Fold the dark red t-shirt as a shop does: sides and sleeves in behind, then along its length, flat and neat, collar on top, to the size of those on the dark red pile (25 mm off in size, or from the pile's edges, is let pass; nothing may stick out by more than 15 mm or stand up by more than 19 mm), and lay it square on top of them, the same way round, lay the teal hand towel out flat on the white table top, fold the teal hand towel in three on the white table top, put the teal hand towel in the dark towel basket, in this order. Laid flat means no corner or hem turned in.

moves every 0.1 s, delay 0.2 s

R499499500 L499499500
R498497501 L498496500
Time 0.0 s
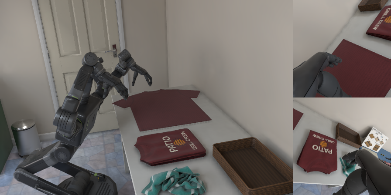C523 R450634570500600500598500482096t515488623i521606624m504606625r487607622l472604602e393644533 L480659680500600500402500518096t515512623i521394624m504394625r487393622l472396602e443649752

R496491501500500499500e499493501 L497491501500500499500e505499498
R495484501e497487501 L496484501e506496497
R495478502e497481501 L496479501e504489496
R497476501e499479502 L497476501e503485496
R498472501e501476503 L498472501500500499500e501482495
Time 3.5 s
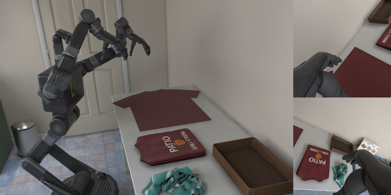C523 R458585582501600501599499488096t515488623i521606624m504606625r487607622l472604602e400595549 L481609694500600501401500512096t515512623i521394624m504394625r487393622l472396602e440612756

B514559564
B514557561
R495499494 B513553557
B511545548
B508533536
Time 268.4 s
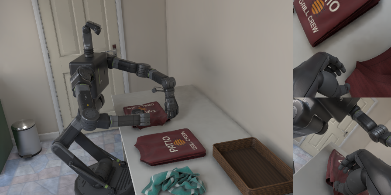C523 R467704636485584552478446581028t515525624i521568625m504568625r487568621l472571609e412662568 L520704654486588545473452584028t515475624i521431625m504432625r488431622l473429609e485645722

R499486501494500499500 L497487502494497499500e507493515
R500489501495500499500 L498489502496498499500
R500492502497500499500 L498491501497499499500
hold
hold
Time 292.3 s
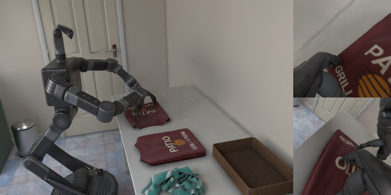C523 R469712674500600503482497598096t515488623i521604625m504606625r487607622l472603603e431663587 L487712716502600500402502482096t515512623i521394624m504394625r487393621l472396603e419648778

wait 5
L499498499
hold
hold
hold
hold
L499499499
R499500499 L499500499
hold
R499501499 L499501499
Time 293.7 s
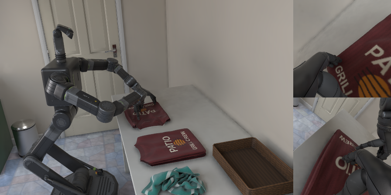C523 R469712674500600503482497598096t515488623i521604625m504606625r487607622l472603603e431663587 L487712716503600500402503482096t515512623i521394624m504394625r487393621l472396603e419648777

L499501499
R499501500 L499501499
R499501500 L499501500
L499501500
R499501499 L499501500
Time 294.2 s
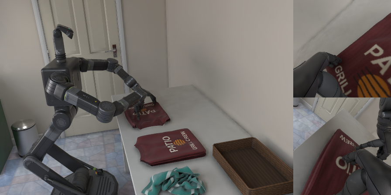C523 R469713674500600503482497598096t515488623i521604625m504606625r487607622l472603603e431664587 L487713716503600500402503482096t515512623i521394624m504394625r487393621l472396603e419648777

R499501499 L499501499
R499501499 L499501499
hold
R499501500 L499500499
R499501500 L499501499
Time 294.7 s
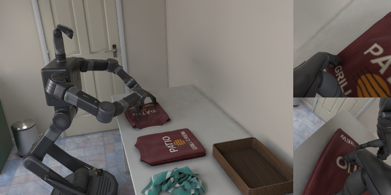C523 R469714674500600503482497598096t515488623i521604625m504606625r487607622l472603603e431664587 L487714716503600500402503482096t515512623i521394624m504393625r487393621l472396603e419649777

R499501499 L499501499
R499500499 L499501499
R499501499
L500501500
L500501500
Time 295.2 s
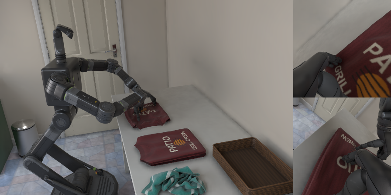C523 R469715674500600503482497598096t515488623i521604625m504606625r487607622l472603603e430665588 L487715716503600500402503482096t515512623i521394624m504394625r487393621l472396603e419649777

R499500500
L499500499
Ri500502499 L499501499
R500500499m500501500 L499501499
Ri500503499 L499501500
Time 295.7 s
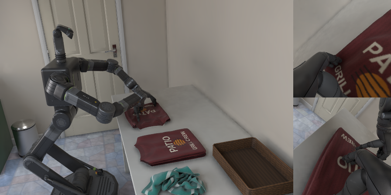C523 R469716674500600503482497598096t515488623i521604625m504606625r487607622l472603603e430665588 L487716716503600500402503482096t515512623i521394624m504394625r487393621l472396603e419650777

R499500500 L499501500
Ri500504498
Rm501500500
hold
Lm500500501
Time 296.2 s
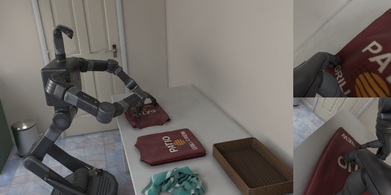C523 R469716674500600503482497598096t515488623i521606624m504607625r487607622l472603603e430665588 L487717716503600500402503482096t515512623i521394624m504394625r487393621l472396603e419650777

hold
Ri500504498
hold
Ri500505498 Lm501500500
Rm499501499
hold
hold
Lm500500499
hold
hold
Ri501503498m500500501
Rm500499501
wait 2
Rm501500500
Lm499500501
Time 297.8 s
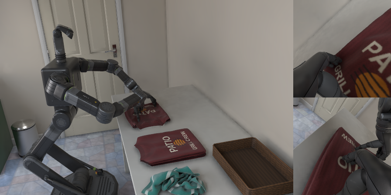C523 R469716674500600503482497598096t515488623i521605624m504606625r487607622l472603603e430665588 L487717716503600500402503482096t515512623i521394624m504393625r487393621l472396603e419650777

R499500499 L499500499
R499501499
L500501499
Ri500505497
hold
R499500499i500506497m499500500 L499500500
R499501500 L499501500m501500500
Ri500506497
hold
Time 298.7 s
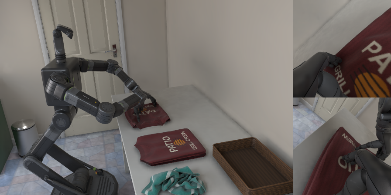C523 R469716674500600503482497598096t515488623i521606624m504606625r487607622l472603603e430665588 L487718716503600500402503482096t515512623i521394624m503394626r487393621l472396603e419651776

R499500499
L499501499t500500499m500500499
R500501499
hold
R499500500m501500500 Lt500497501m501500500
Lt500496502
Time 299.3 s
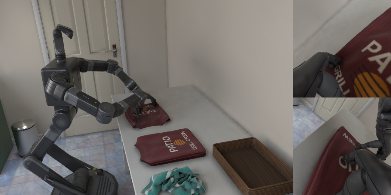C523 R469717674500600503482497598096t515488623i521608623m504606625r487607622l472603603e430666588 L487718716503600500402503481096t515512622i521394624m504394625r487393621l472396603e419651776

Lt501495502m501500501
hold
Ri501505498 Lt500498500
Rt501501500 Li499500500
Rt501503500i501504498
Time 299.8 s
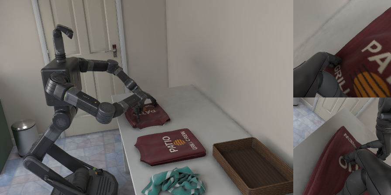C523 R469717674500600503482497598096t515488623i521608623m504606625r487607622l472603603e430666588 L487718716503600500402503481096t516508624i521394624m504393625r487393621l472396603e419651776

Rt501504501i501501499
R499500500500501500500i500499500 L500501499500502501500
R498500501500502500500 L501500499500503501500
R497500501499503500500t500502500i500501499 L502500499500504501500
R496501502499505500500m499500500 L503501499500505500500i501500500
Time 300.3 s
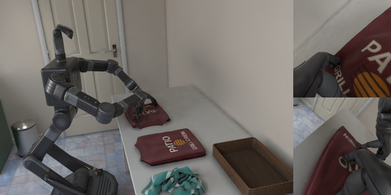C523 R469717674500600503483497599096t516490623i522608623m504606625r487607622l472603603e430666588 L487718716503600500402503483096t515509623i520394624m504394625r487393621l472396603e419651776

R495500503500506500500 L505501499500507500500
R494500503500507501500i500503498 L505500498500508501500
R495501504500507501500i500504498m500501500 L505500498500508501500
R495501504500507500500t501501501 L505500498500508501500t500499500m500499500
R495500504500508500500 L505500498500508501500
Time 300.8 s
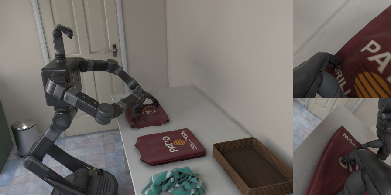C523 R467717676499600502493497600096t515492623i521606624m504606625r487607622l472603603e429666586 L490718716503600500400503493096t515508623i521395624m504394625r487393621l472396603e419650777

R495500504499508500500m500502500 L505500497500508501500
R495500504499507500500t501501500i501505498 L505500497500508500500
R494500505500507500500 L505500497500508500500
R494500505500508500500 L504500496499508501500t500502500i500499499
R495500505500508500500t501500500i500503498 L504500495499508501500m500498500
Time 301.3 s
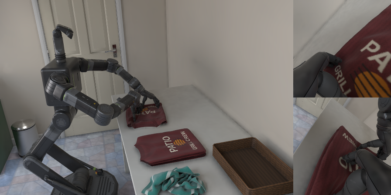C523 R465717678500600502508498600096t515492623i521609623m504607625r487607622l472603603e428667585 L493718715503600500400503508096t516508623i521395624m504394625r487393621l472396603e419649777

R495500505500508500500i500502499m501501500 L504500495500508500500t500503500i500498499
R495500505500508500500t502500500i500501499 L504500495500508500500t500503500m501498500
R495500505500508500500 L504500495500508501500i501495498
R495500505500507500500 L504500495500508501500t500502499
R495500505500507500500 L504500495500508500500i501495498
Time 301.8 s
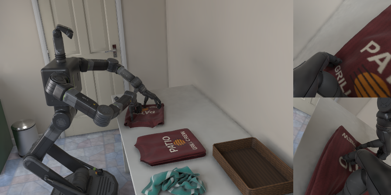C523 R463717681500600503522497597096t516492623i521607624m504607625r487607622l472603603e427668585 L496718713502600499402502522096t515512623i521397625m504394625r487393621l472396603e421648776

R495500505499508500500 L503500495500508500500
R495500505499508500500m500500499 L503500494500508501500t500501500i500495498m500498500
R495500505500507500500 L503500494500508501500t500500501i500495498
R496500504500507500500i500504498 L502500494500508500500i500495498
R496500504500506500500m500501501 L501500495500507500500
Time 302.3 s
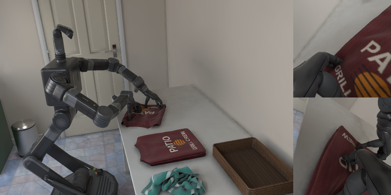C523 R461717683501600502534498594096t516491623i521607624m504606625r487607622l472603603e427670586 L498718711502600499406502534096t515513622i521395624m504394625r488393621l472396603e422647775

R497500503500504500500 L501500496500505500500i501496498
R498500502500503500500 L501500497500503501500
Rt501501500
Ri500505497
Li500496498m501498500
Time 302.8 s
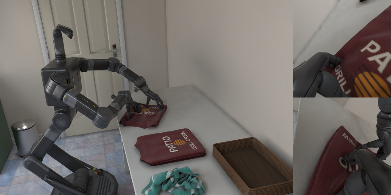C523 R460717685501600502542497591096t516491623i521607624m504606625r487607622l472603603e426672587 L499718709502600499409502542096t515512623i521394624m504393625r488393621l472396603e423646774

Rt500501501
Ri501504498
Ri501504498 Li500499500
Rt500501500
hold
Lm500499500
Li500501500
hold
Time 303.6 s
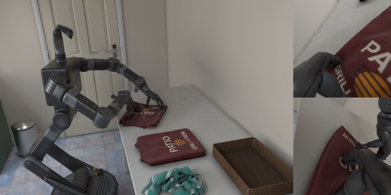C523 R460717685501600502542497591096t516492623i521608623m504607625r487607622l472603603e426672587 L499718709502600499409502542096t515512623i521394624m504393625r488393621l472396603e423646773

hold
hold
Ri500504498
Rt501500500
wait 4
Rm500500499
hold
Lm501499499
hold
hold
Rm500500501
Rt500501500
Lm500500501
hold
L499500499
hold
hold
Ri500503498
Rt501502501
hold
Ri501504498m501500501
Rt501501500
Rt501500500
Rm501500500
hold
hold
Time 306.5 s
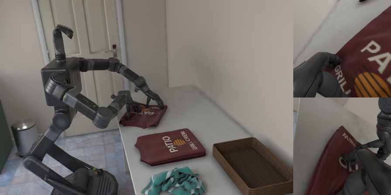C523 R460717685501600502542497591096t516491623i521607624m504606626r487607622l472603603e426672587 L499718709502600499409502542096t515512623i521394624m504394625r488393621l472396603e423646773

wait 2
Rm500501500
Rm500501499
R498501501500501501500i500505497 L499501498501502500500
R497500502500502501500i500505497 L500501497501503500500m501499500
R497500503500504500500t500501500 L500500496500505500500
R496500504500506500500i500504498 L501500495500506501500
R496500506500508500500 L501501493500508501500
R496500506500508500500 L501501492500509500500
R495500506499509500500t501500500 L501500491500509500500m500499500
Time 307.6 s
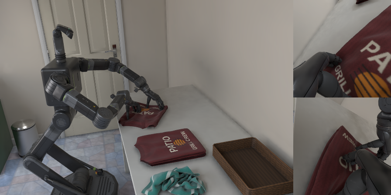C523 R459717686501600502547497588096t515492623i521608623m504607625r487607622l472603603e425673588 L500718708502600499412503547096t515512623i521394624m504394625r488393621l472396603e424646773

R495500506499509500500m500500501 L501500491501509500500
R495500507500509500500t502500500 L500501491501510500500
R496500506500509500500t502501500i500503498 L500501491500510501500
R495500506500509501500 L499500490500509501500
R495501505500509501500t502500500m500499500 L498500490500509501500
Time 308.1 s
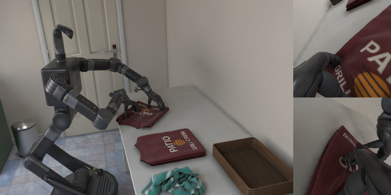C523 R457717689502600502562497579096t515492623i521608623m504607625r487607622l472603603e424678593 L501718704503600499421503562096t515512623i521394624m504394625r488393621l472396603e426646769

R495501505500509500500 L498501490501509500500
R495500506500509500500 L498501490501509500500
R495500505500509500500m501500500 L497500490500510501500
R496500505499509500500i501504498 L497501490500510501500i500502500
R496500505499509501500 L497501489500510500500i500503501
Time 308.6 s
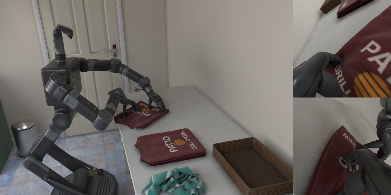C523 R455717692502600502573497569096t516491623i521607623m503606625r487607622l472603603e423680597 L501718700502600499431503572096t515512623i521394624m504394625r487393621l472396603e427647767

R496501505500509501500 L496500488501509500500i500504501
R495501505500509500500 L495501489501509501500i499505502m501498501
R495500504500509500500t501501500 L495501489501510501500t500499500i499505501
R495500505500508500500 L494501489500510501500i500505501
R496501504500509500500m501499501 L494501489500509501500i500505501
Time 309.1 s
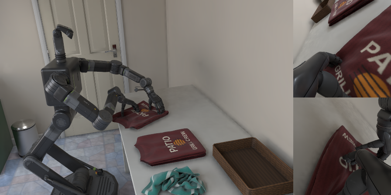C523 R453717695502600501584497555096t516491623i521608623m504607625r487607622l472603603e421684604 L500718695502600498445503583096t515512623i521398625m504394626r487393621l472396603e429650763

R496501504500509501500 L494501489501509500500i500505501m501498499
R495500504499509501500 L493501488501510500500i500506502
R495500504499509500500m500498500 L492501488501510501500m501498499
R495501503500509500500 L491501489501509501500i501504501
R495501503500509501500m500497500 L491501488501509501500i501502500
